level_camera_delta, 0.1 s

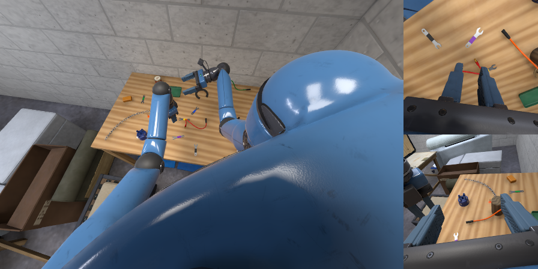R -95 564 586, -93 34 -13, -14 0 99, 94. L -169 663 430, 1 100 1, -67 0 74, 27. Base. Camera 937, 0 90 44, 100 0 0

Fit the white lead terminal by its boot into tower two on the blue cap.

R502499499500500500500 L502499499 B488500453
